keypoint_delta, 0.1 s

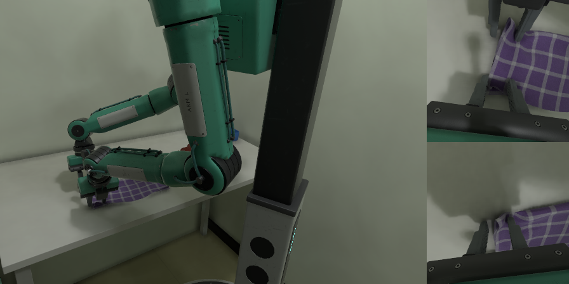R -384 587 906, 14 97 -19, 83 -1 56, 33. L -332 584 826, -25 89 38, 83 0 56, 33. Base. Camera 603, 3 38 92, 100 -9 0

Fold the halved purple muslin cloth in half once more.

R502502501505500503497500497 L502501502493500496506501504
